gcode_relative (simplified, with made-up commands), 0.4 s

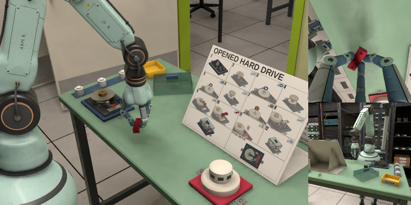R 254 -196 66, 1 4 -100, 40 -92 -3, 18, tips 0 -21 148, 11 10 144, -9 10 144. Base. Camera -558 -813 748, 71 48 -51, 53 -85 -6

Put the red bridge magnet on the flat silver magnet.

G91 G1 X46.3 Y81.4 Z3.8 A1.6 B1.6 C-24.2 S2.5
